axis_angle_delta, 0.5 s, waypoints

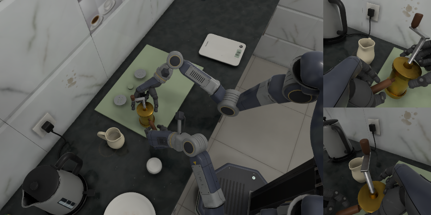R 603 -119 1019, -12 68 -72, 99 17 0, 55, tips 15 0 124, 15 95 125, 6 44 71, -10 40 62, -22 40 56. L 543 -56 990, 34 -62 -71, -87 -49 0, 12, tips 15 -28 124, 16 -66 125, 6 -44 75, -10 -40 66, -21 -39 60. Base. Camera 379 317 1881, 16 -46 -87, -96 -27 -3

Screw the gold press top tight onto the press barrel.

right position: 0.1 0.0 0.2; rotation: 0.00 -0.01 1.00 34.0; gripper: 5.5; thumb: 0.0 0.0 0.0; index: 0.0 0.0 0.0; middle: 0.0 0.0 0.3; ring: 0.0 0.0 0.4; little: 0.0 0.0 0.2
left position: 0.0 0.0 0.0; gripper: 1.2; thumb: 0.0 0.0 0.0; index: 0.0 0.0 0.0; middle: 0.0 0.0 0.0; ring: 0.0 0.0 0.0; little: 0.0 0.0 0.0
base: 0.0 0.0 0.0
